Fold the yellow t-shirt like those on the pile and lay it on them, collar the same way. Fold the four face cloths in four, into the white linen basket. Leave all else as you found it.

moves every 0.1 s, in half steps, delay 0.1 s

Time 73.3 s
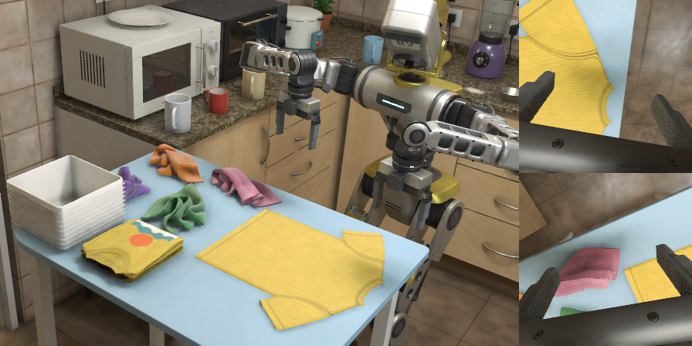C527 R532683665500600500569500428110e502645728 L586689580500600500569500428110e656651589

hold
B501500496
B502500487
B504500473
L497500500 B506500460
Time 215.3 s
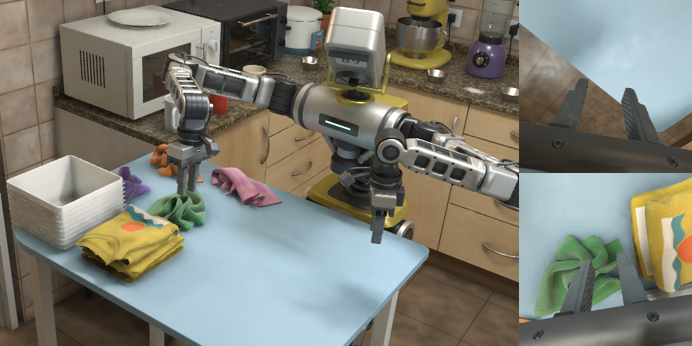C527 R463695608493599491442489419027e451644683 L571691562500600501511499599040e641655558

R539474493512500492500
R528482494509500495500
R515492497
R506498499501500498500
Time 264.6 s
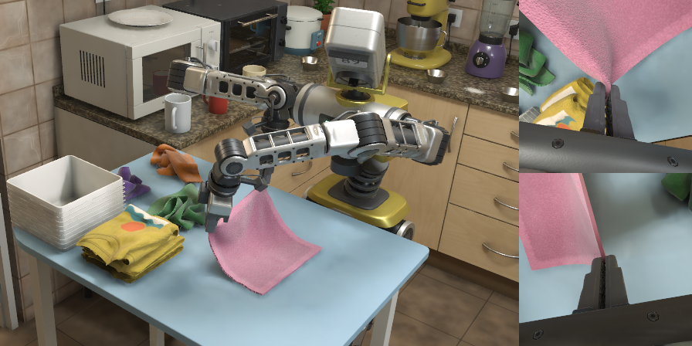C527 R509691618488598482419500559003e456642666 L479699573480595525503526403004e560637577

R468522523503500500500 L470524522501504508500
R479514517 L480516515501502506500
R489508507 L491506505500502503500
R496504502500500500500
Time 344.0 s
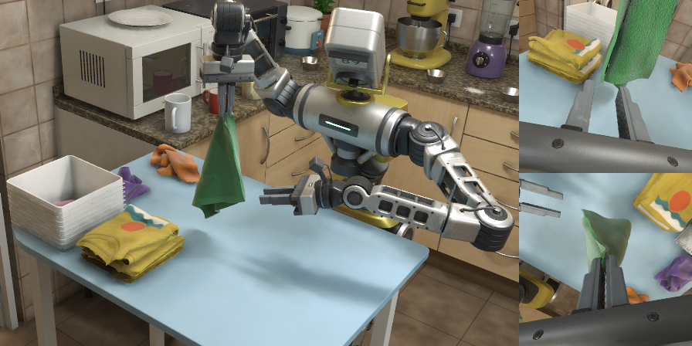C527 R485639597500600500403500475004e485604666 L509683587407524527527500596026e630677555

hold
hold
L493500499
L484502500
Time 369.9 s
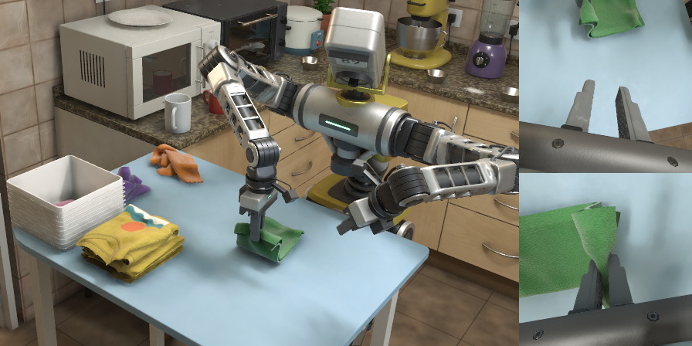C527 R507709584498600496458496409009e479625645 L552679548464577553583500556026e633645557

R519496546481500511500
R519504543483500509500
R519508543484500507500
R519514543484500507500
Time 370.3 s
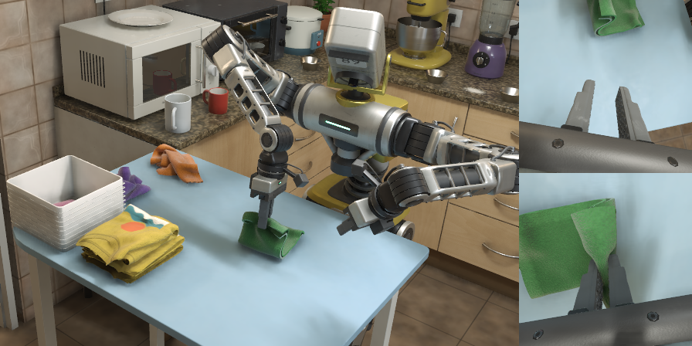C527 R511707593492598482459480411009e481615653 L552679548464577553583500556026e633645557

R519518543481502508500e546458513
R517520539483502509500e556460507
R516522538484500507500e555470498
R514530534484500507500e548486485
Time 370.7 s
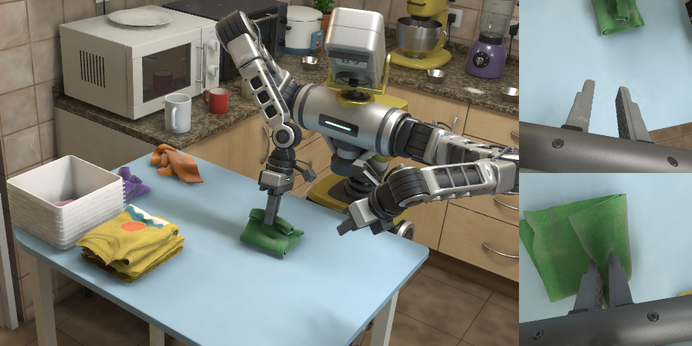C527 R515711602486594470460467415009e490607656 L552679548464577553583500556026e633645557

R512536530484500507500e535502472
R510532523488502506500e518514471
R507522513490502502500e504516475
R503510505
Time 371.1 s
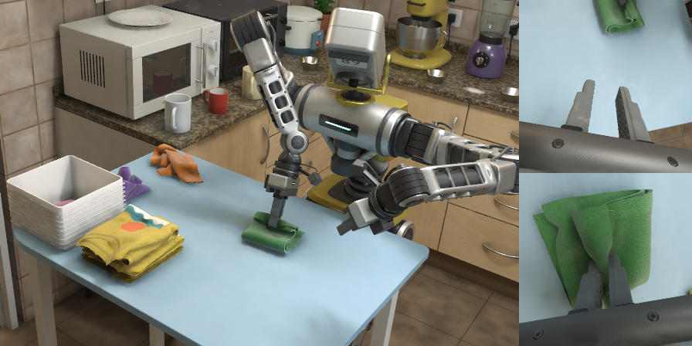C527 R518717609481590460462456419009e497606652 L552679548464577553583500556026e633645557

R502502501497500500500
hold
hold
R500488503503500500514
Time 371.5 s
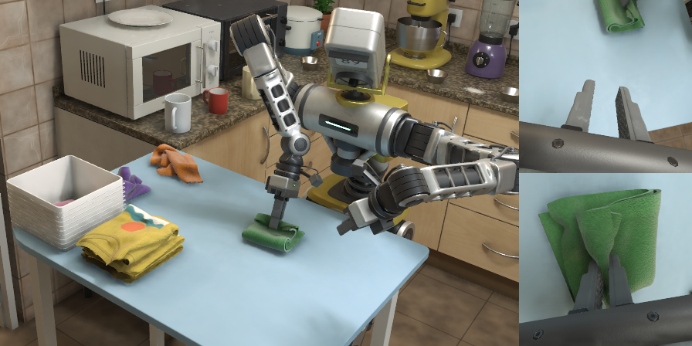C527 R518719610481589458462454420009e497608650 L552679548464577553583500556026e633645557

R502472507506500499521
R505456509511500496500e502466548
R506450512516500493506e471478556
R497452500518498484500e435500553
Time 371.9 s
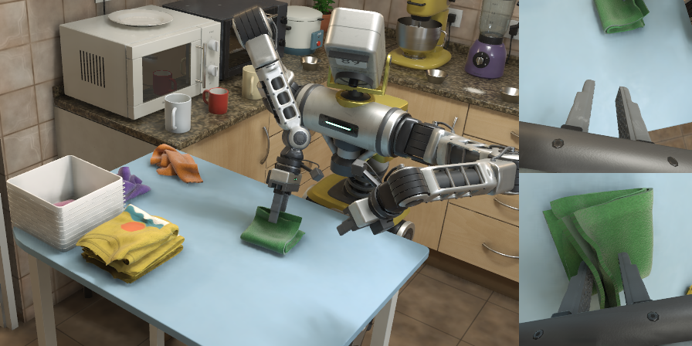C527 R519713611482591462462458418030e498603656 L552679548464577553583500556026e633645557

R488462490520496478505e415522542
R479470475520496475500e411544528
R474478469523496475504e416556515
R475486467523496475500
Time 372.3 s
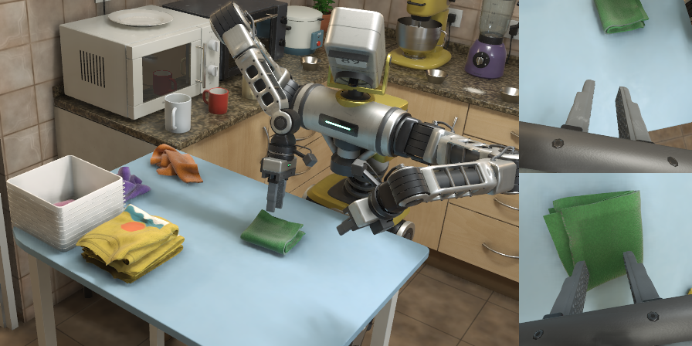C527 R517705609496597474459475413041e482607665 L552679548464577553583500556026e633645557

R478494470520498475500
R480504471520498475500
R483512473522500476500
R487520472522500476500
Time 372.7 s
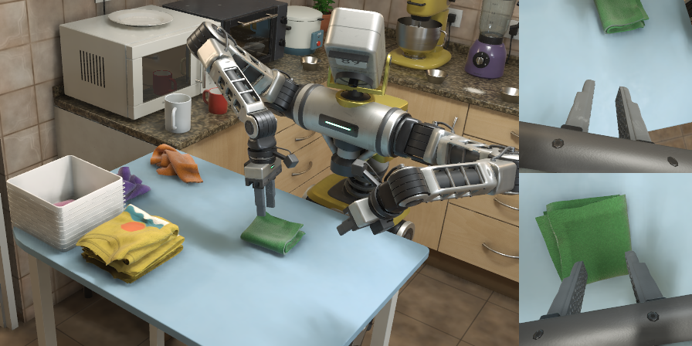C527 R512703602515598490457497410045e469619664 L552679548464577553583500556026e633645557

R490526474519500477505
R492526478515500481500
R494520485510500488500
R499510492505500494500
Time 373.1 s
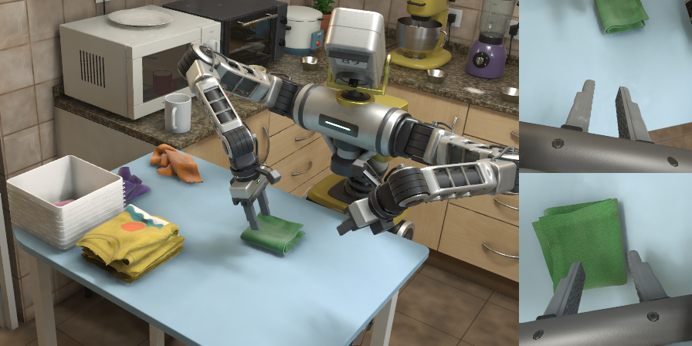C527 R509708597531595504458517411050e465631657 L552679548464577553583500556026e633645557

hold
hold
hold
hold
hold
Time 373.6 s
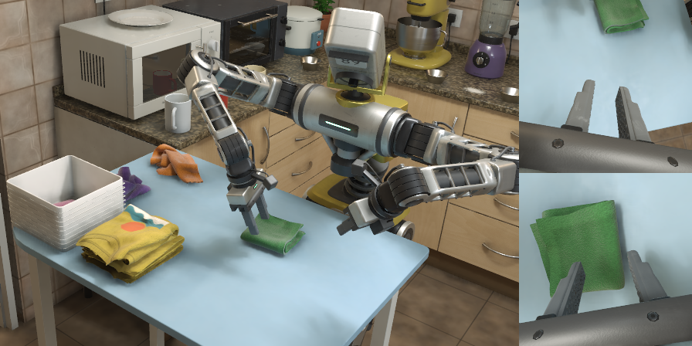C527 R509709596533594506459520411050e465634656 L552679548464577553583500556026e633645557

R502508501500502500500
R503518500
R506528499502502501500
R508532499502504501500
R510534500
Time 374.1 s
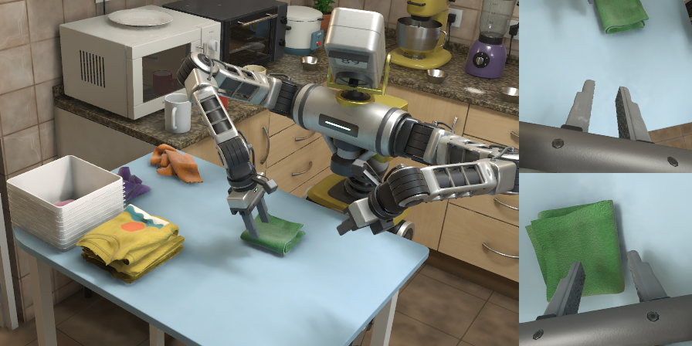C527 R510712596533594506458521412050e465635655 L552679548464577553583500556026e633645557

R509534502500502500500
R506528502500502500500e503506493
R504518501500502500500
R503508500
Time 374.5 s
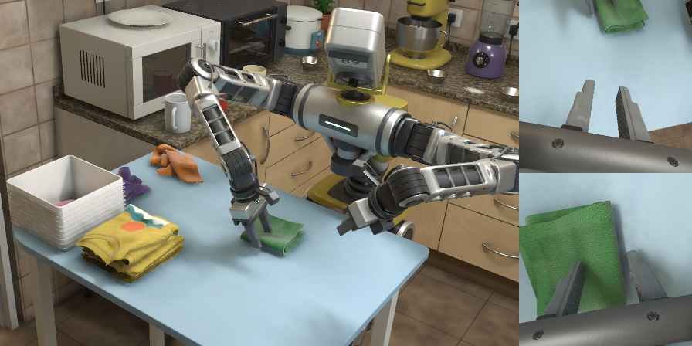C527 R512719596533594506456521413050e466637652 L552679548464577553583500556026e633645557

hold
R500502500
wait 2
R502502501
R503504500
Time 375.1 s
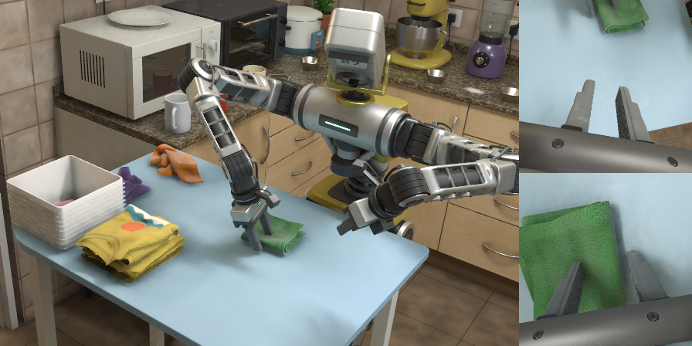C527 R512720596533594506456521413050e466638652 L552679548464577553583500556026e633645557

R503506500
R503508500
R502508501
R502508501
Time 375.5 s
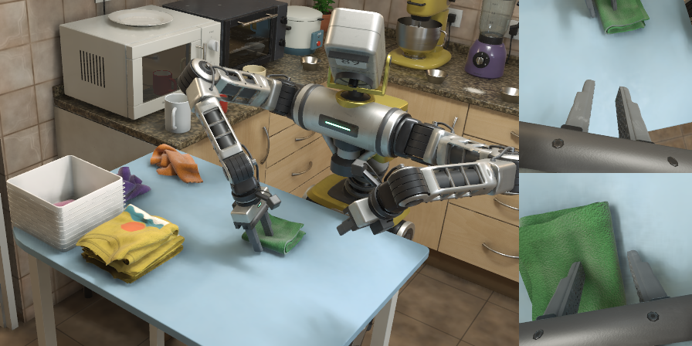C527 R512721596533594506456521413050e466638652 L552679548464577553583500556026e633645557

hold
R502506501
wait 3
R503506502502500497496
R503506505504500498492
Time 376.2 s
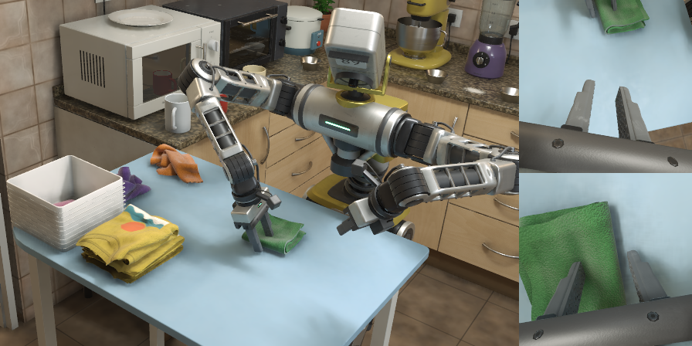C527 R512721596533594505456520413050e466638652 L552679548464577553583500556026e633645557

R505506507505500497500
R503504505505500497494
R504504508505500497500
R503504505507500498497
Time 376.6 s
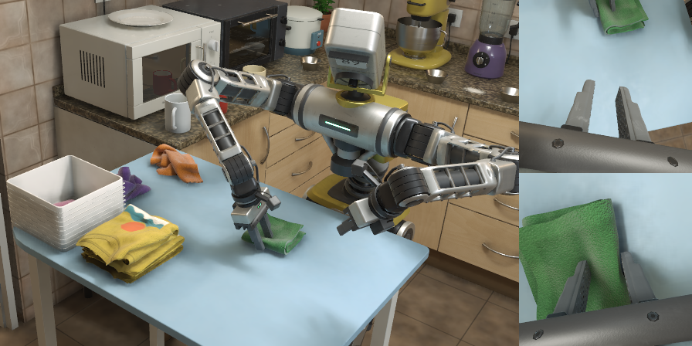C527 R513721597535593508456523413036e466639651 L552679548464577553583500556026e633645557

R504504508508500496500
R505504507508500496495
R504504508
R503504505501500498496
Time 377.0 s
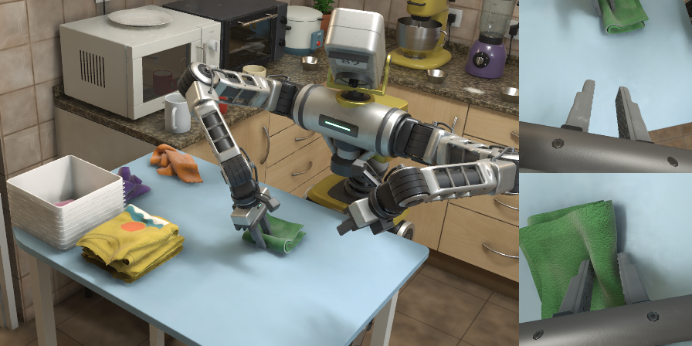C527 R513721598537592512456528415029e466640651 L552679548464577553583500556026e633645557

R502502507
R502502507500500500500
hold
hold
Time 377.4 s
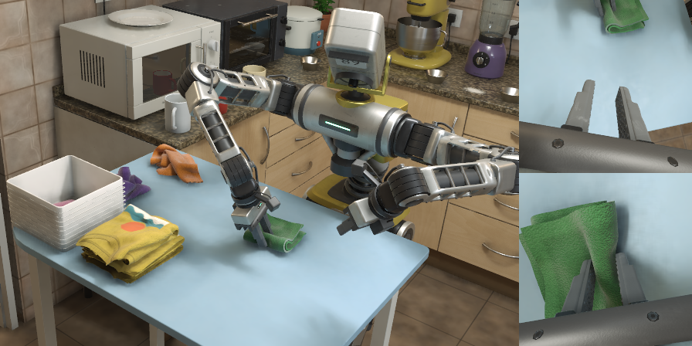C527 R514721599537592512456529415025e466640651 L552679548464577553583500556026e633645557

hold
R500504500500500500490
R500504500500500500490
R499504502500500500492
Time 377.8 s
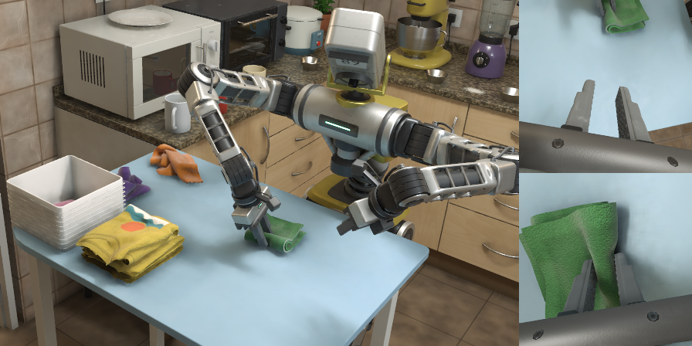C527 R514721599537592512456529415018e466640651 L552679548464577553583500556026e633645557

hold
hold
hold
R498506499499500502493
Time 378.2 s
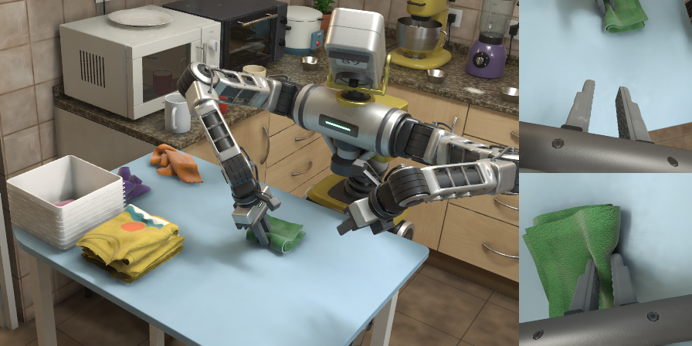C527 R514721599538592513456529415015e465640651 L552679548464577553583500556026e633645557

hold
R498506499499500502494
R498506499500500500494
R498506499500500500494
hold
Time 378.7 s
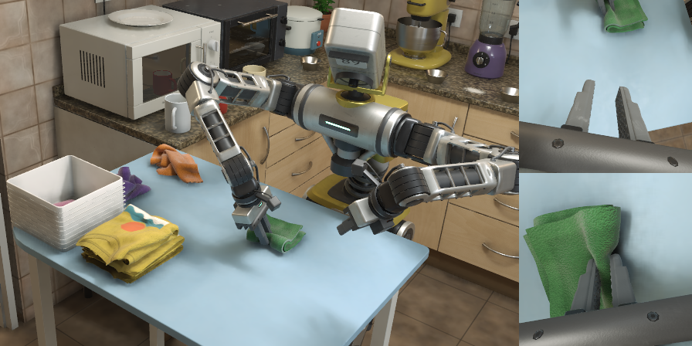C527 R514721599537592513456530415013e466640651 L552679548464577553583500556026e633645557

hold
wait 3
R500490503495500503500
R504470508492500504500
R506446512489502507500
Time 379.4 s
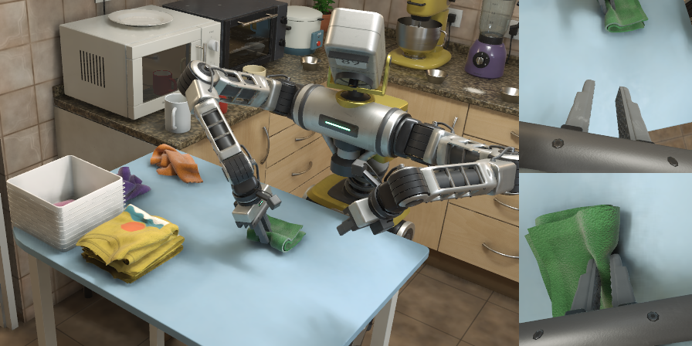C527 R514719599536592511456528415012e466639652 L552679548464577553583500556026e633645557

R506430515487504507500
R503422512487510507500e505438545
R498422512489514507500
R493422512491516508500
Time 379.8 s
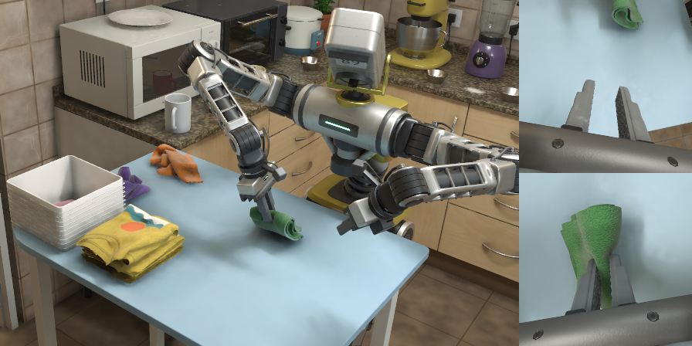C527 R515705602532595501450518415012e465628660 L552679548464577553583500556026e633645557

R489424514491518508500
R483432515492522507500
R479442514493524505500
R468450508498526503500e504474547
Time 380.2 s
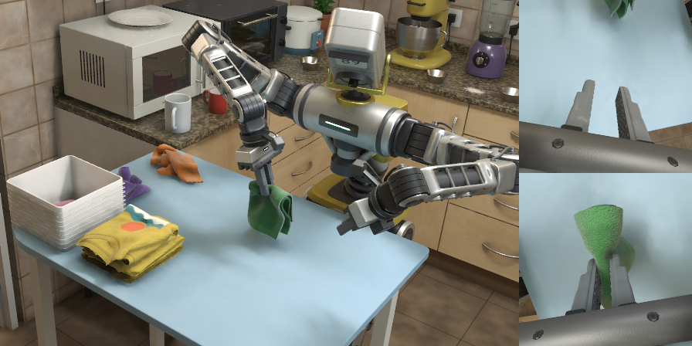C527 R512689605526596491437510423012e466619671 L552679548464577553583500556026e633645557

R459454503499528502500e503480544
R447458499497530500500e499488540
R438462494496530502500e496494537
R429464489496530502500e496496530
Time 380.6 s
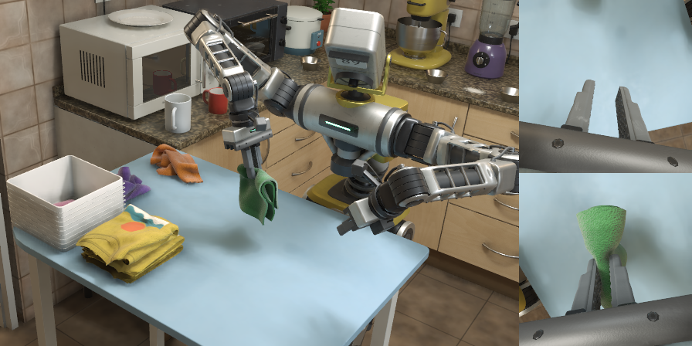C527 R503680606523596484423508437012e467614681 L552679548464577553583500556026e633645557

R423466487499530502500
R420468487499530502500
R418470488497530500500
R416472487496530502500e484518513
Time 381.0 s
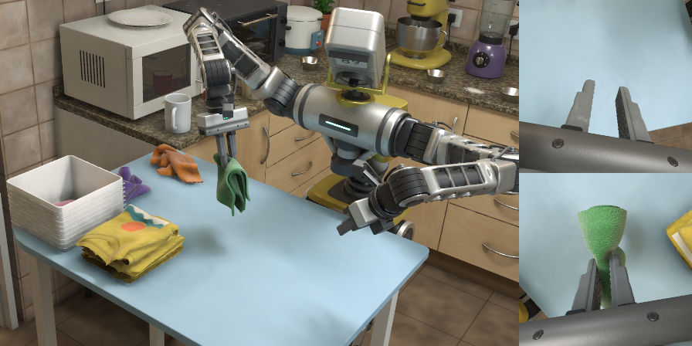C527 R489673604518596479412506453011e466614686 L552679548464577553583500556026e633645557

R416474489498530503500
R419478492499530502500
R424480496498530503500e487516507
R426482500498530503500
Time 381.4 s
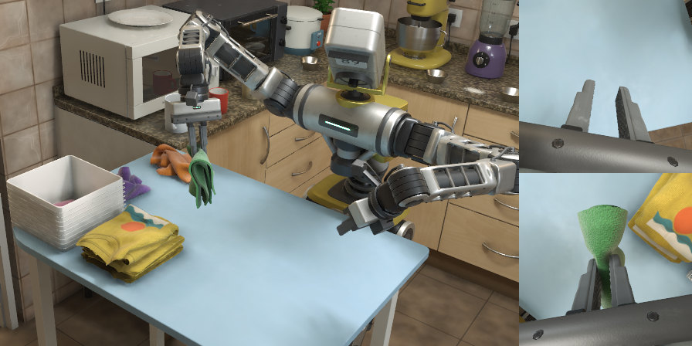C527 R469667601512596473403505475011e463617688 L552679548464577553583500556026e633645557

R426482502498530503500
R428482504496530505500e493510505
R428482504496528505500e492514504
R424484506498528503500
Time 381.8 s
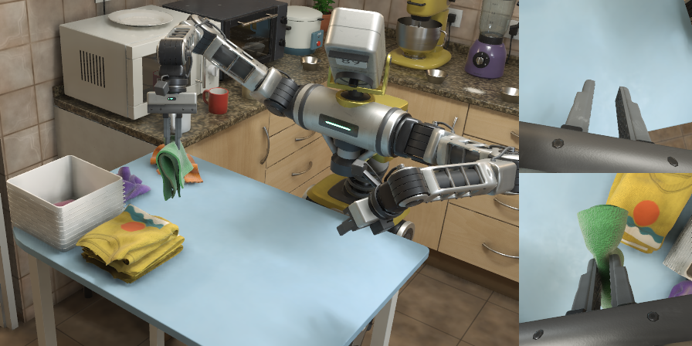C527 R456664602504595469400502494011e461620690 L552679548464577553583500556026e633645557

R424484506498530506500
R424486508498530506500
R424488508498530506500e491512495
R424492508498530503500
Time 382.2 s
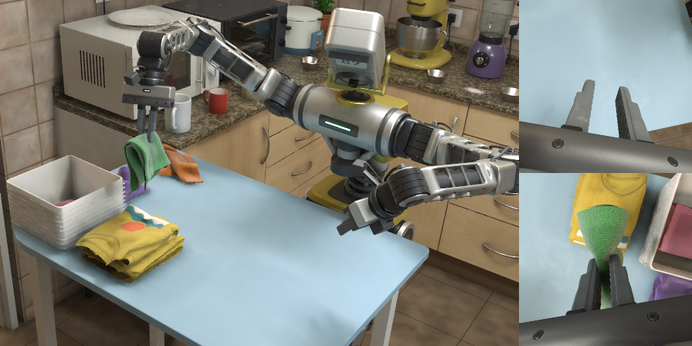C527 R437660603493594468401499517011e460621689 L552679548464577553583500556026e633645557

R424494508498528503500
R424496508498526503500
R425498507496524502500
R425502507494522501500
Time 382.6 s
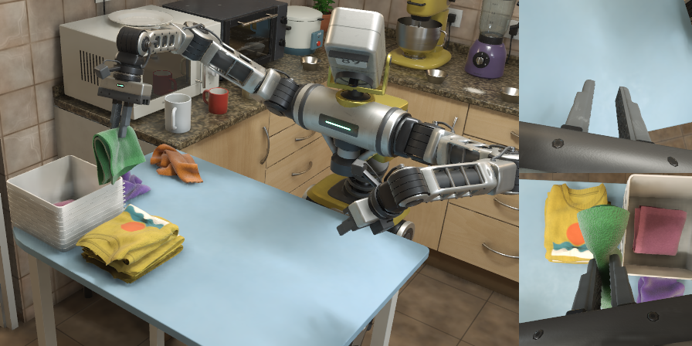C527 R421659605486594468407498536011e459624687 L552679548464577553583500556026e633645557

R424504508493518497500
R424506508492516494500
R427508508494514495500
R442508505494512498500
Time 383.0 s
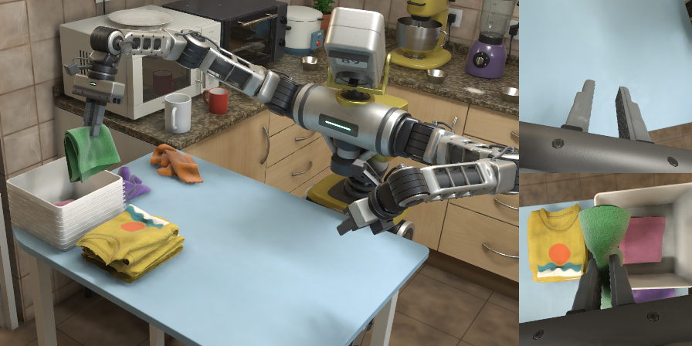C527 R405660607485593466412503547011e457628681 L552679548464577553583500556026e633645557

R459506503496508499500
R478502502
R494502501498502499500
R500500500
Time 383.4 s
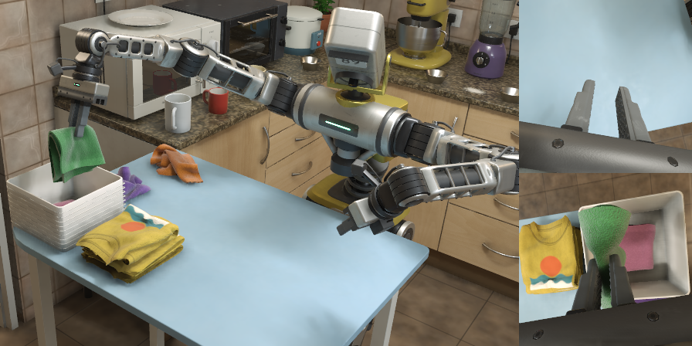C527 R398661608484592464414505550011e457631674 L552679548464577553583500556026e633645557

hold
R500498500500502500500
hold
hold
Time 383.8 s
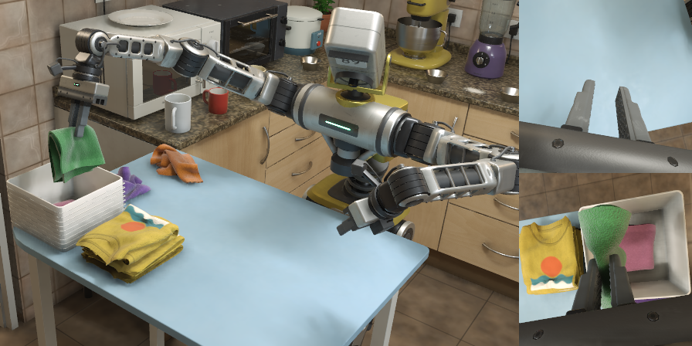C527 R398661608484592464414505551011e457631675 L552679548464577553583500556026e633645557

R500500500
hold
hold
hold
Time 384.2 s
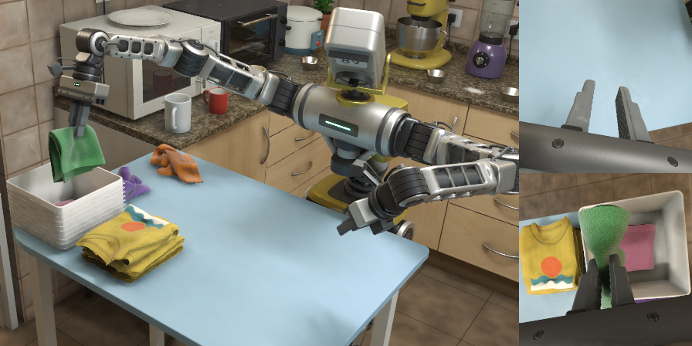C527 R398661608484592464414505551011e457631675 L552679548464577553583500556026e633645557

hold
hold
hold
hold
hold
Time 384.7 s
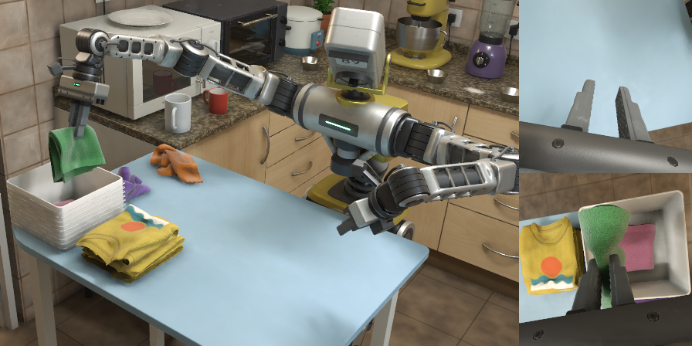C527 R398661608484592464414505551011e457631675 L552679548464577553583500556026e633645557

R500512500500502497500
R500524500499502494500
R500538500501504493500
R500546500500504490500
R501550498500502490500
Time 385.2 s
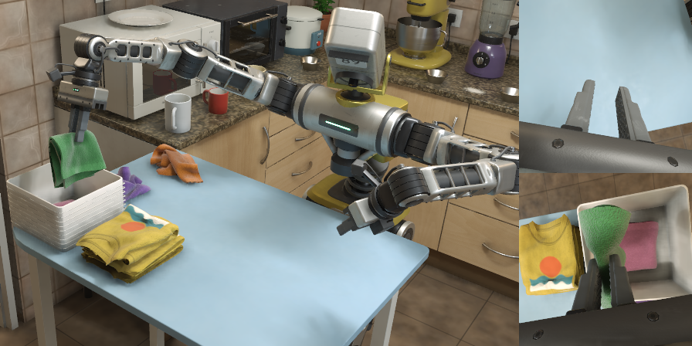C527 R398664608486592464415507552011e456633675 L552679548464577553583500556026e633645557

R501548498499502489500
R508548493496502489500
R515548491494502488500
R519546489496500486500
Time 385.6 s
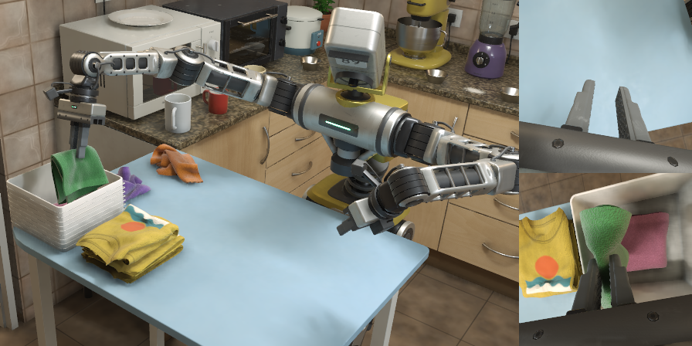C527 R399676607493593464416514553011e454638676 L552679548464577553583500556026e633645557

R520546488496498486500
R516544490496500489500
R508544496496500492500
R492542507500500497500
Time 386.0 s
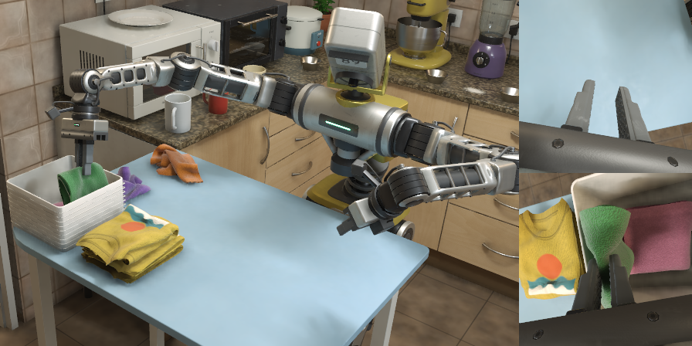C527 R402686605501592461418523552011e452642677 L552679548464577553583500556026e633645557

R479540514503500505500
R472538516505500509500
R469536519507502511500
R467536519511504512500
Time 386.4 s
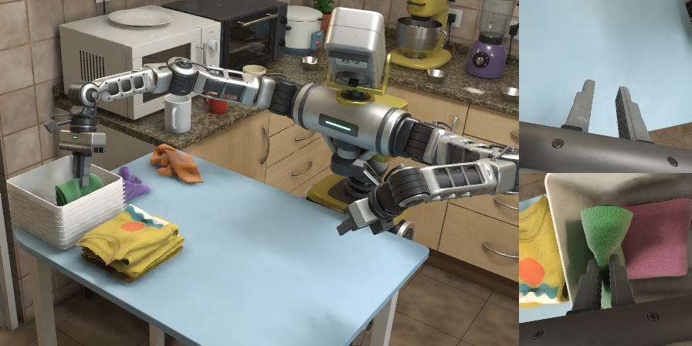C527 R399695607499593463417520552011e451646678 L552679548464577553583500556026e633645557

R467534519512504514500e503500490
R468532518510504516500e499502494
R467530519510504516500
R467532519510506516500
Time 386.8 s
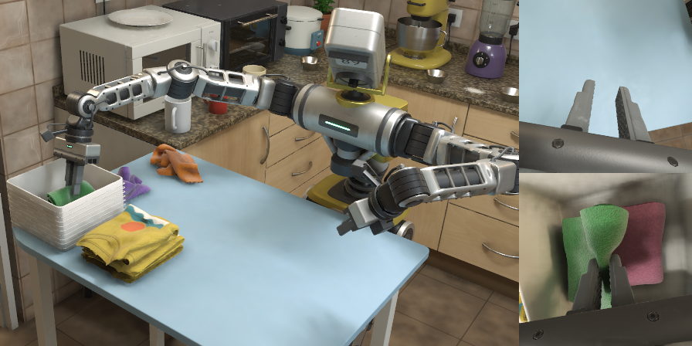C527 R392702611489595470417508555011e451648676 L552679548464577553583500556026e633645557

R469534519511506519500
R476526514509504517500
R483516512506502512500
R491508505503502505500
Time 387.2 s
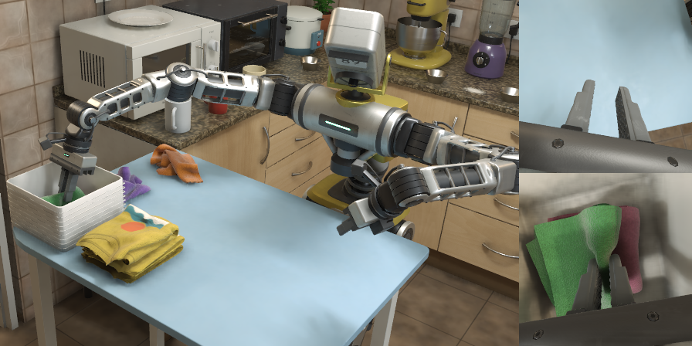C527 R386709615477595477419494558011e451649676 L552679548464577553583500556026e633645557

hold
hold
hold
hold
R498492503500504500520
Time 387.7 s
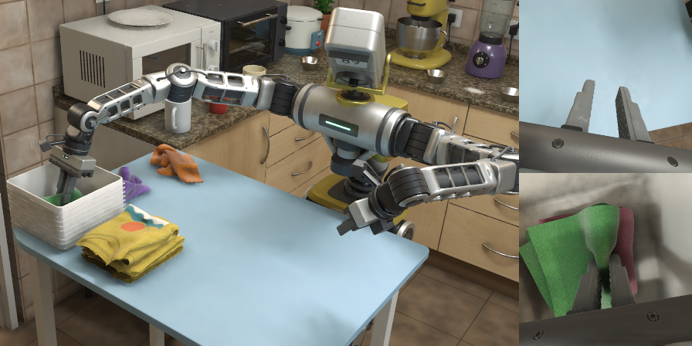C527 R385710615475594478419492559011e451650676 L552679548464577553583500556026e633645557

R496482505497508500527
R504458508496508499500
R512438510496504499500
R517424511496502499500
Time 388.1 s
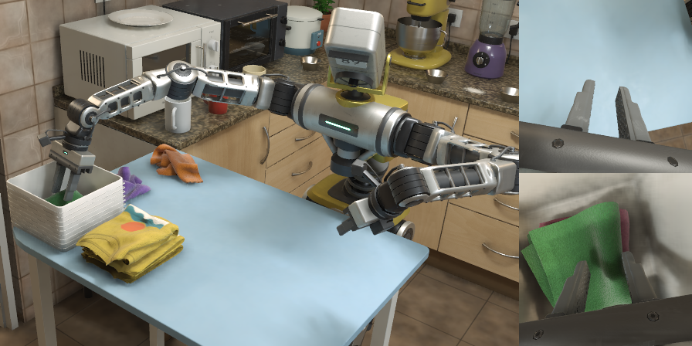C527 R384707616474594478422493562038e451647678 L552679548464577553583500556026e633645557

R517422514495504496500
R516420512495508493500
R514422511495510493506
R514440514497512495500
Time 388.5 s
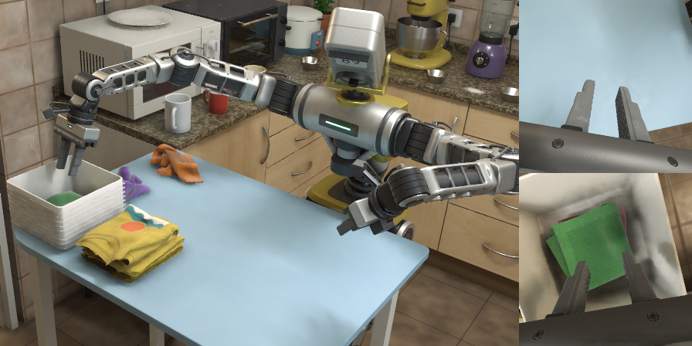C527 R388689619476594475424497565038e452640684 L552679548464577553583500556026e633645557

R515462520499516492500
R513480526499522489500e499498517
R513488531500528487500e497506523
R514494537503532487500
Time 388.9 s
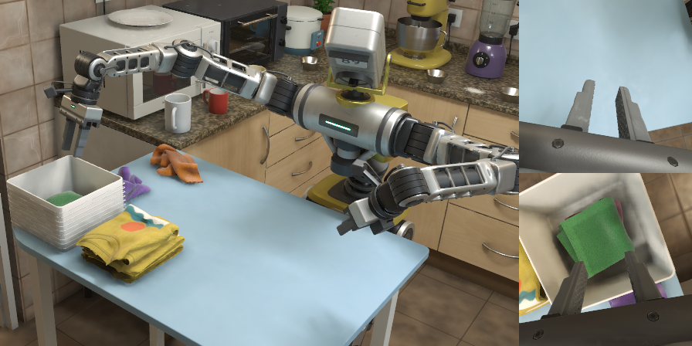C527 R391679623478595476432503574044e453636688 L552679548464577553583500556026e633645557

R513494541503532487500
R514496547503532487500
R514496550501530486500
R512496548501530486500
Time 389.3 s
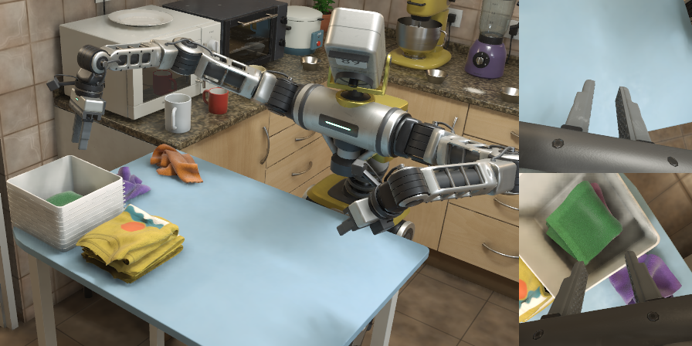C527 R394678632482597482452507587044e452636693 L552679548464577553583500556026e633645557

R512498548501532486500e496508527
R512500546503532487500e497512529
R512502546504532488500
R511504547503532490500
